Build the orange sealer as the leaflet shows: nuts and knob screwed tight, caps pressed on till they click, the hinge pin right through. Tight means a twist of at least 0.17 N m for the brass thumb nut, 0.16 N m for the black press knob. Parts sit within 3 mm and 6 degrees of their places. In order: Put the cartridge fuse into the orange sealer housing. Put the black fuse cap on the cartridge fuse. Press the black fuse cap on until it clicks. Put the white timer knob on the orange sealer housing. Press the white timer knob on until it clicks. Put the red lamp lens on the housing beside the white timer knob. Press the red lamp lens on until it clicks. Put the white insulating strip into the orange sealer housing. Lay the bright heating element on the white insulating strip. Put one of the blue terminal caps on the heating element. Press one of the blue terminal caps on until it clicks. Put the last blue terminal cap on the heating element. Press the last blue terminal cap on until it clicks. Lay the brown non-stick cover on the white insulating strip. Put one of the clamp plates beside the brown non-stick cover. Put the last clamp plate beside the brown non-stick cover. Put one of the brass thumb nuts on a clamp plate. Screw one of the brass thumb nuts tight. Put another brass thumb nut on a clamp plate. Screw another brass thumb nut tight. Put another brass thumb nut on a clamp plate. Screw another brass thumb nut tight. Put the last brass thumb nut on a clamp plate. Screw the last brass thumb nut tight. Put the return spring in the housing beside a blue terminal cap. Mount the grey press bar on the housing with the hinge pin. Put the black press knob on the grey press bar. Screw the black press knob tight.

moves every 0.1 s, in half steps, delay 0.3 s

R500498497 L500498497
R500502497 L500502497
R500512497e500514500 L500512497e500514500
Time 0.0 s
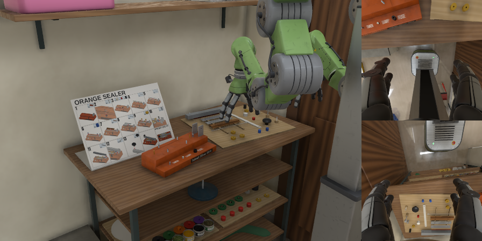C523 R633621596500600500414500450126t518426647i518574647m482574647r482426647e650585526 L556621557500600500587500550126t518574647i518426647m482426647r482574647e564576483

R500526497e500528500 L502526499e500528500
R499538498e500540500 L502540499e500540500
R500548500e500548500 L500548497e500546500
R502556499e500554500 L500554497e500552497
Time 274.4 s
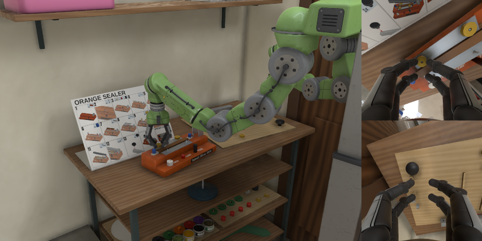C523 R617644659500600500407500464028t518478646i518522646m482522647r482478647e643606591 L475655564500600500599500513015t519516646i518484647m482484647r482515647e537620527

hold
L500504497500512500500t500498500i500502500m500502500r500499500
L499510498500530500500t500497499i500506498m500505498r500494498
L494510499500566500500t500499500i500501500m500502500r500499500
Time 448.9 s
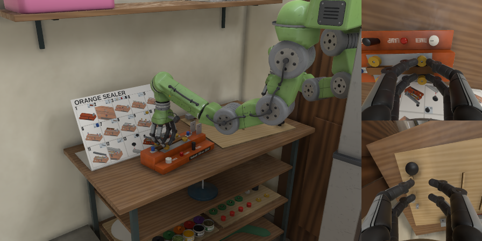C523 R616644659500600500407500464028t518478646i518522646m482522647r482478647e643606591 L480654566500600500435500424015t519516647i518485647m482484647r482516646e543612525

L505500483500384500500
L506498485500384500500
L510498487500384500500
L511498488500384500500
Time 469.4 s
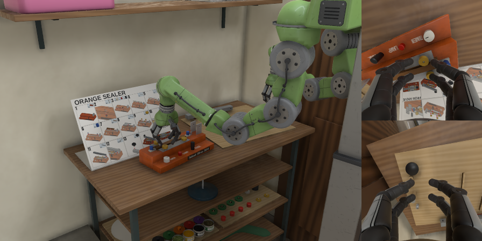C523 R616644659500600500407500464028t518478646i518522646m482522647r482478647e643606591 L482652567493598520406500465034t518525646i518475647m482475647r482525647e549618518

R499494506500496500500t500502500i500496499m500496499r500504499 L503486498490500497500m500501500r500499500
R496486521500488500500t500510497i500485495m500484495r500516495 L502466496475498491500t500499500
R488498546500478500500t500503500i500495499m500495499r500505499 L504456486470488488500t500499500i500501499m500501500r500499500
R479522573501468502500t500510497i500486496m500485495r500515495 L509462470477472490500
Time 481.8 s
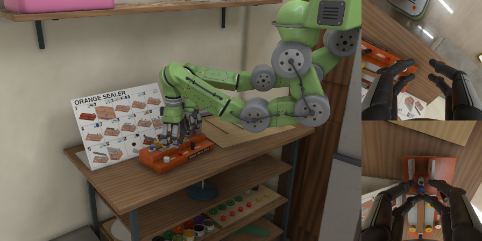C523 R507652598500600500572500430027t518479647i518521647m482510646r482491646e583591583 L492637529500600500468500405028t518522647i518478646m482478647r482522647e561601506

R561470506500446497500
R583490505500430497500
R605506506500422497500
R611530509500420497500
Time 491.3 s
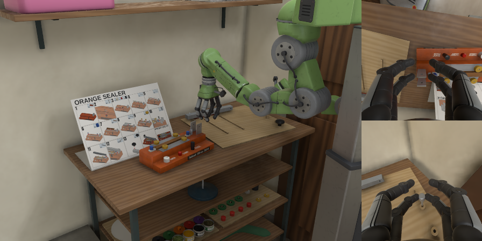C523 R617648681497550586600500504028t518478646i518522647m482513648r482487648e670617569 L528637593500600500425500433028t518522647i518478646m482478647r482522647e576601539

R504470482488518527500 L478472505500474500500t500507500i500493500m500493500r500507500
R505466468478530540500 L453474512500450500500m500494500r500506500
R505474458470538549500 L429486520500428500500
R504480451467544555500 L415496524500416500500e438490544
R505482448465548553500 L412500524501414502500e437486540
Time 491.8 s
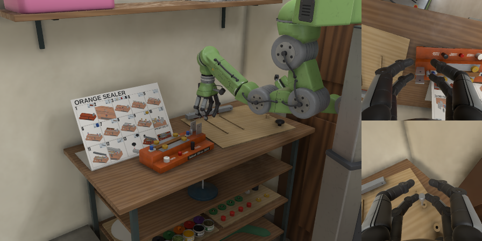C523 R617645680497553585600509498028t518478646i518522647m482513648r482487648e670616569 L526634594500600500431500427036t518527647i518474646m482474647r482526647e575599540

R505482445466552550500 L424502520501424502500e445486534
R507484441465556549500 L440500514502438503500
R507486438465560546500 L468500508502462503500
R507486438467562542500
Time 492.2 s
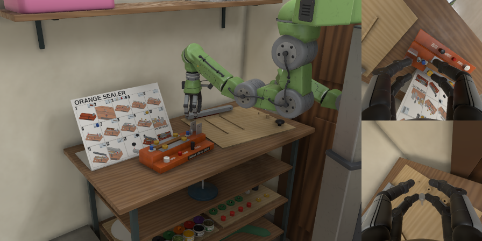C523 R618641670498569572585540464028t518478647i518522647m482513648r482487648e670613568 L510633598501600499480499402042t518529647i518471646m482471647r482529647e562596549

R509488437466564537500 Le502490499
R509490434465566536500
R508492433465568530500
R508494433466570525500 L502498499
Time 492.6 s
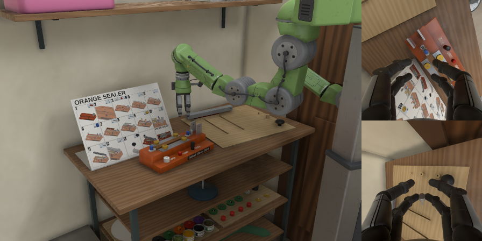C523 R619639658498584555546549426028t518478647i518522647m482513648r482487648e669610569 L501634601501600500510500400042t518529647i518471646m482471647r482529647e556595552

R508496430466572522500
R510496429465572520500
R510496426464574513500
R512498424465572507500
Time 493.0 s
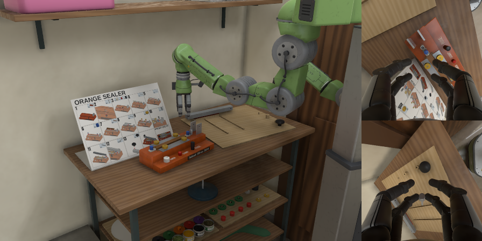C523 R620637643499594534495534406028t518478647i518522647m482513648r482487648e669607569 L501634601500600500509500400042t518529647i518471646m482471647r482529647e556595552

R509500434469566506500
R506500449475556504500
R506500472486534501500
R504500489
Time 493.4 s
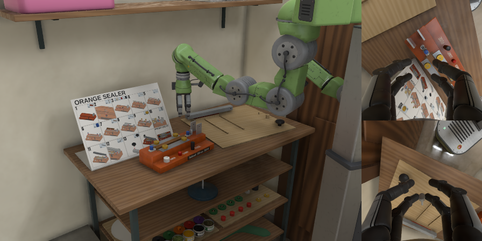C523 R622637628501599511445510417028t518478647i518522647m482513648r482487648e670604568 L501634601500600500509500400042t518529647i518471646m482471647r482529647e556595552

hold
hold
hold
hold
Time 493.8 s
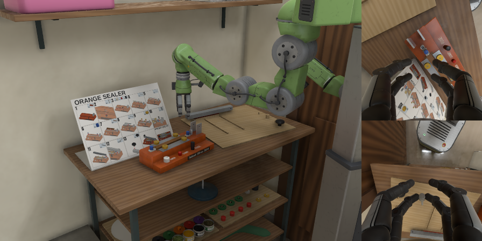C523 R622637621500600500425500434028t518478647i518522647m482513648r482487648e671602567 L501634601500600500509500400042t518529647i518471646m482471647r482529647e556595552

L504496499
R504500499
L504498499
hold
hold
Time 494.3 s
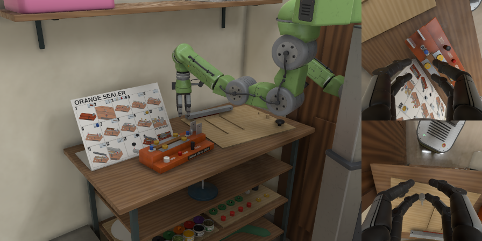C523 R622637621500600500425500433028t518478647i518522647m482513648r482487648e671602567 L501633601500600500509500400042t518529647i518471646m482471647r482529647e556595552

B500500499
B501501492
R503498498 B503502480
B506503465
B508504451
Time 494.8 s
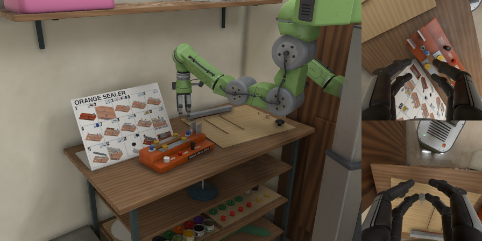C523 R623637621500600500425500434028t518478647i518522647m482513648r482487648e671602567 L502634601500600500509500400042t518529647i518471646m482471647r482529647e557595552

B510505439
B511505431
B512505426
B512506424
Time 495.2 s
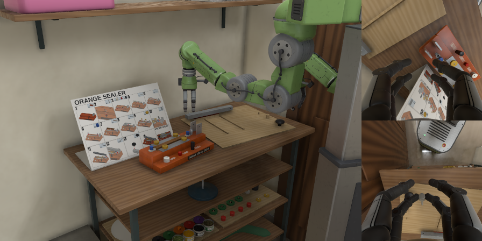C523 R632637625500600500418500442028t518478647i518522647m482513648r482487648e673602566 L510634619500600500498500400042t518529647i518471646m482471647r482529647e558595562

B511506425
B510505431
R500498497 B509504439
B508504450
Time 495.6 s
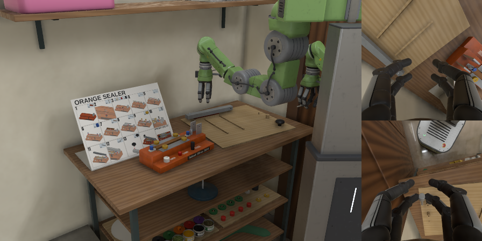C523 R652637629500600500408500461028t518478647i518522647m482513648r482487648e680602563 L531634649500600500477500403042t518529647i518471646m482471647r482529647e566595583

B506503463
B504502478
hold
hold
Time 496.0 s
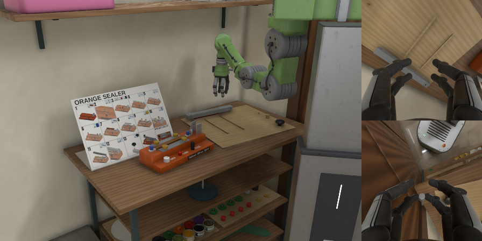C523 R668637629500600500403500477028t518478647i518522647m482513648r482487648e685602559 L552634669500600500461500408042t518529647i518471646m482471647r482529647e577595599

hold
hold
hold
hold
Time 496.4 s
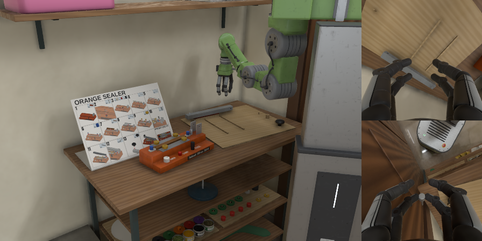C523 R670637629500600500402500479028t518478647i518522647m482513648r482487648e686602558 L555634672500600500459500409042t518529647i518471646m482471647r482529647e579595602

L484518515500476500500e490504516
L462540533500452500500e478516533
L445558546500432500500
L438568554501424502500
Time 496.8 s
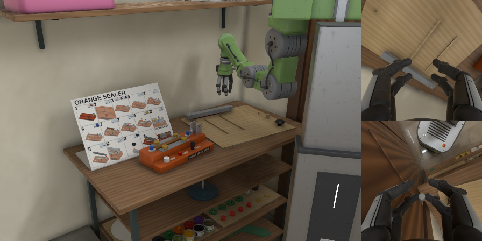C523 R670637629500600500402500479028t518478647i518522647m482513648r482487648e685602558 L555634672500600500460500408042t518529647i518471646m482471647r482529647e579595602

L436572558501420502500
L438576554504422502500
L453566540504436502500e473494534
L471554525504456502500
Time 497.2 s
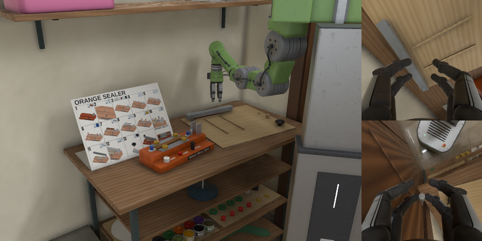C523 R670637629500600500402500479028t518478647i518522647m482513648r482487648e685602558 L544647682500600498507498400042t518529647i518471646m482471647r482529647e573599611

L486528511504478502500
L496510501504492502500
hold
hold
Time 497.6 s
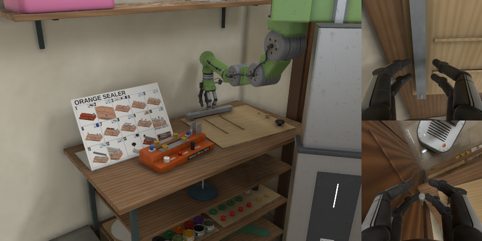C523 R670637629500600500402500479028t518478647i518522647m482513648r482487648e685602558 L535660690501600498546498411042t518529647i518471646m482471647r482529647e567598620

hold
hold
hold
L488508492500498500500
L476522486
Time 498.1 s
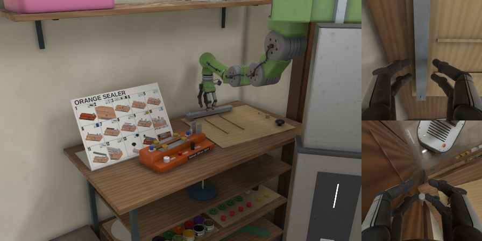C523 R670637629500600500402500479028t518478647i518522647m482513648r482487648e685602558 L535661690500600500547500412042t518529647i518471646m482471647r482529647e566599620

L480534488500498500500
L494538492
L502526496
hold
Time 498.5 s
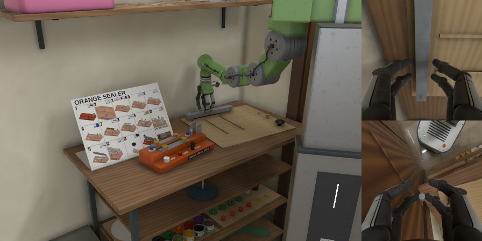C523 R670637629500600500402500479028t518478647i518522647m482513648r482487648e685602558 L531664689500600500548499412042t518529647i518471646m482471647r482529647e565599620

hold
hold
Lt500497500i500502500m500503500r500497500
Lt500495500i500504500m500505500r500495500
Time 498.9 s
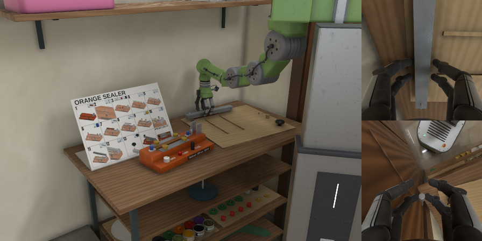C523 R670637629500600500402500479028t518478647i518522647m482513648r482487648e685602558 L531669689500600499548499412042t518529647i518471646m482471647r482529647e565600620

Lt500495500m500505500r500495500
Lt500495500i500504500m500505500r500495500
Lt500495500i500504500m500505500r500495500
Lt500495500i500504500m500505500r500495500
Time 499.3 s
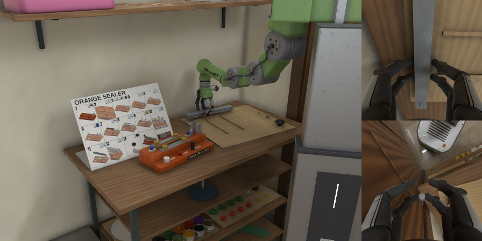C523 R670637629500600500402500479028t518478647i518522647m482513648r482487648e685602558 L531669689500600500548500412036t518526647i518473646m482474647r482526647e565600619

Lt500499500i500504500m500505500r500495500
Li500504501m500501500r500500499
Lt500492497i500509497m500510496r500489496
Lt500477490i500527487m500529486r500470486
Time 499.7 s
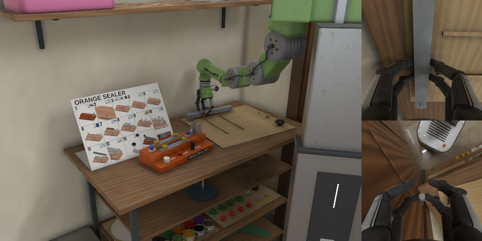C523 R670637629500600500402500479028t518478647i518522647m482513648r482487648e685602558 L531669689500600500548500412028t518522647i518478646m482478647r482522647e565600619

Lt500466482i500542474m500544473r500455473
Lt500464479i500546470m500547468r500452468
Lt500465480m500547469
Lr500454469
hold
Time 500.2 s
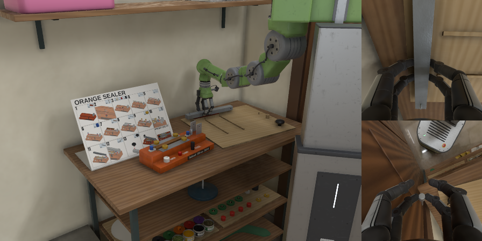C523 R670637629500600500402500479028t518478647i518522647m482513648r482487648e685602558 L531669689500600499548499412023t518519646i518480646m482480646r482519646e565600619

hold
hold
hold
L502494499
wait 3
L505474496
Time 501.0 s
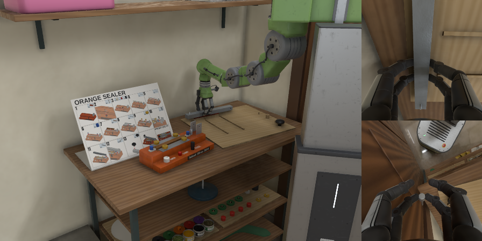C523 R670637629500600500402500479028t518478647i518522647m482513648r482487648e685602558 L531669689500600499548500412023t518519646i518480646m482480646r482519646e565600620

L509454495
L524446491503504500500
L543454484500508500500
L574454477500514500500
L601450473499518498500
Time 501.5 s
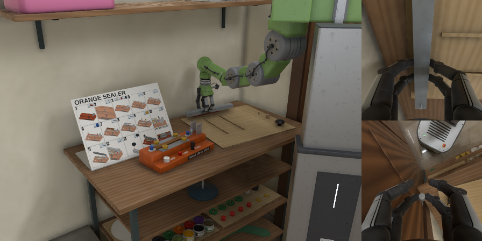C523 R670637629500600500402500479028t518478647i518522647m482513648r482487648e685602558 L532665689500600500548500412023t518519646i518480646m482480646r482519646e565600619

L622450467499520498500
L628450465499520498500
L629454464497522500500
L629456464497522500500
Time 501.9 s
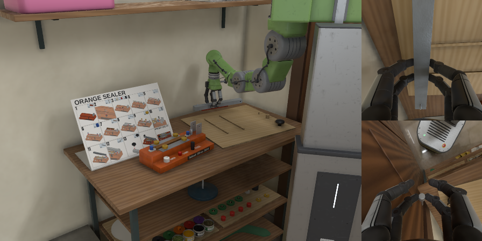C523 R670637629500600500402500479028t518478647i518522647m482513648r482487648e685602558 L545655685500600501540501408023t518519646i518480646m482480646r482519646e573605613

L632460464499522498500
L632462464498522497500
L634466463496522498500
L632470464497522500500
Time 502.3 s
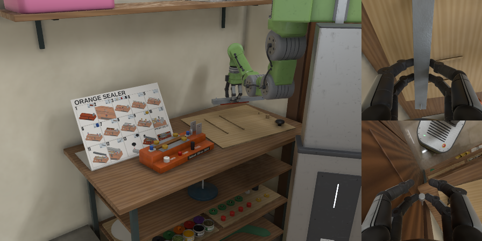C523 R670637629500600500402500479028t518478647i518522647m482513648r482487648e685602558 L571646678499600501526501403023t518519646i518480646m482480646r482519646e585606605

L619476467499520498500
L596480473499518498500
L555488482
L519494492
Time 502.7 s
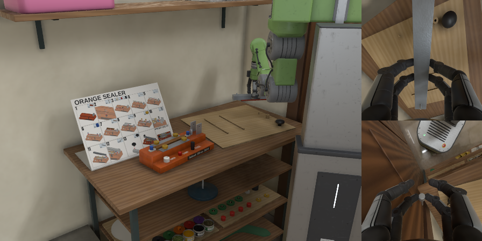C523 R670637629500600500402500479028t518478647i518522647m482513648r482487648e685602558 L598639671499600501511501401023t518519646i518480646m482480646r482519646e596604599

L503498498
hold
hold
hold
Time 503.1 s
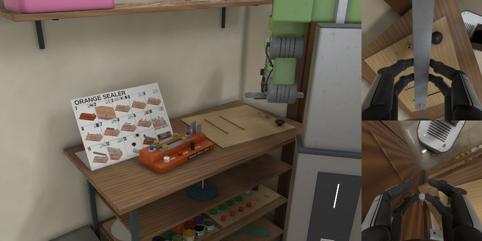C523 R671637629500600500402500479028t518478647i518522647m482513648r482487648e685602558 L611637668499600500503500400023t518519646i518480646m482480646r482519646e600602596

L500498497t500466481i500546469r500454470
hold
hold
L500498497
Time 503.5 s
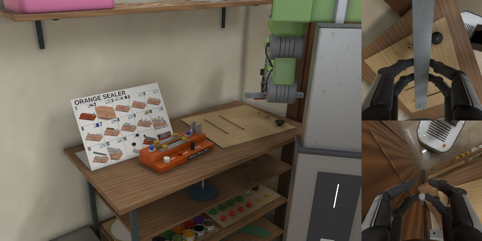C523 R670637629500600500402500479028t518478647i518522647m482513648r482487648e685602558 L611637668500600500503500400023t518519646i518480646m482480646r482519646e600602597

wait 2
B499501504
B495505515
B490511531
L495496497500500497500 B485516547
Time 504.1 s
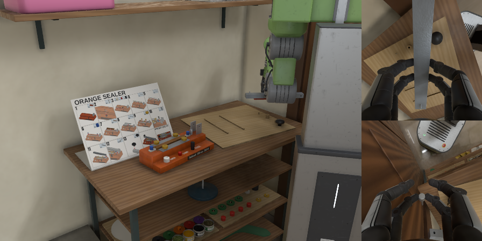C523 R670637629500600500402500479028t518478647i518522647m482513648r482487648e685602558 L611637668500600500503500400023t518519646i518480646m482480646r482519646e600602596

L491496495 B481520559
B477523568
B476525572
B476524572
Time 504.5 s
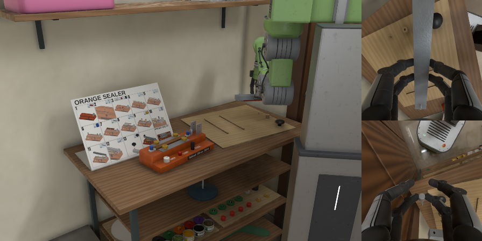C523 R655637629500600500405500469028t518478647i518522647m482513648r482487648e678602559 L592637661500600500513500401023t518519646i518480646m482480646r482519646e590602590

B478522567
B481519558
B485515545
B490510529
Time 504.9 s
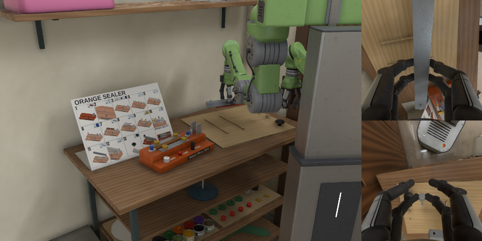C523 R621637622501600500413501451028t518478647i518522647m482513648r482487648e660602559 L553637641501600500533500406023t518519646i518480646m482480646r482519646e567602572

B496505514
B498505511
B497510522
B494517539
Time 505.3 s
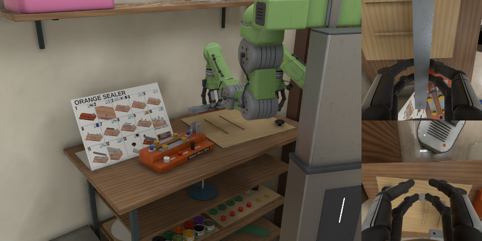C523 R604637615501600500419501441028t518478647i518522647m482513648r482487648e647602557 L534637626501600500544500410023t518519646i518480646m482480646r482519646e554602557

B492523553
L488496489502500499500 B489529564
B488532571
B488532573
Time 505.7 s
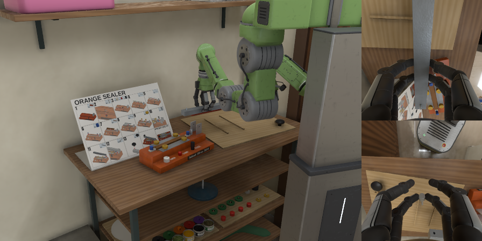C523 R593637612499600500424499435028t518478647i518522647m482513648r482487648e641602557 L522637618500600499551500414023t518519646i518480646m482480646r482519646e547602551

B488530570
B489527563
L508496501 B491523553
B494517540
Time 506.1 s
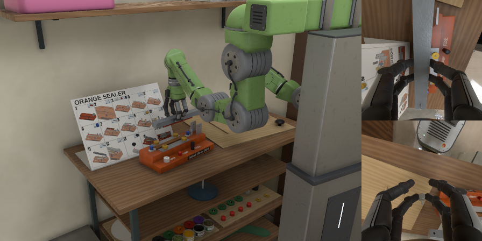C523 R559637596500600500439501421028t518478647i518522647m482513648r482487648e620602553 L489637587500600500567500426023t518519646i518480646m482480646r482519646e530602529

B497510523
hold
hold
hold
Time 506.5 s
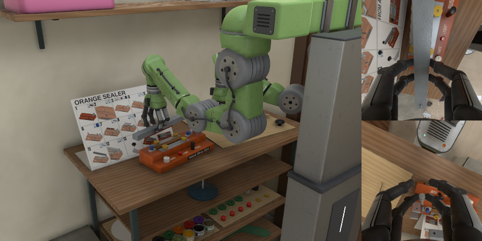C523 R540637582500600501451501413028t518478647i518522647m482513648r482487648e604602548 L472637563500600500577500436023t518519646i518480646m482480646r482519646e519602510

hold
hold
hold
hold
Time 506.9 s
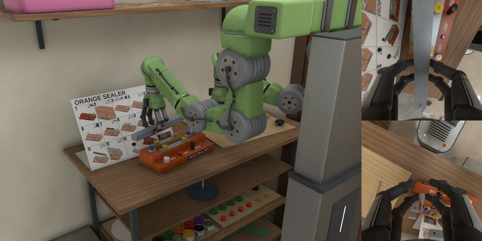C523 R540637583500600500451500413028t518478647i518522647m482513648r482487648e603602547 L472637564500600500577500436023t518519646i518480646m482480646r482519646e518602508

hold
hold
hold
R509510495519512508500 L522490521497506502500
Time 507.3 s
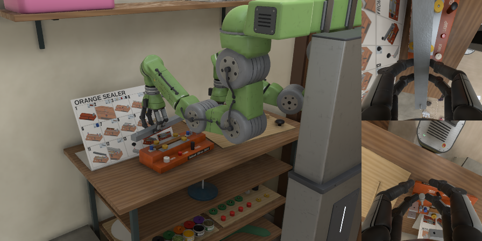C523 R540637582500600500451500413028t518478647i518522647m482513648r482487648e603602547 L472637563500600500577500436023t518519646i518480646m482480646r482519646e518602508

R517522492539524517500e550566460 L540482544493510508500e517472528
R521544491551530529500e542542469 L555478563492514509500t500466482i500546468r500454471e518462539
R521558494551530539500e550524470 L559480568492514509500e519460543
R508568504541526539500e566522471 L549498558492512509500e517474538
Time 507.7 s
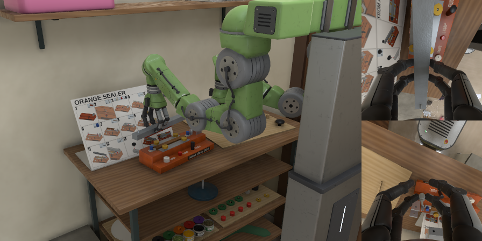C523 R540639582497600509446506416028t518478647i518522647m482513648r482487648e604605546 L474637566499600498575500434023t518519646i518480646m482480646r482519646e518602509

R496570514529516536500e550514483 L534518539492510509500e514490527
R490550513516508523500 L515522519e508500514
hold
L500498497
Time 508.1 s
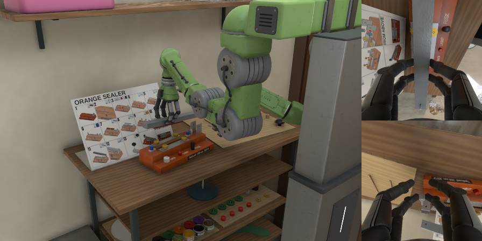C523 R542650583482589541428516432028t518478647i518522647m482513648r482487648e622615536 L484635579491599491569500428023t518519646i518480645m482480646r482519646e522594517

hold
hold
Re488554504
R500500500
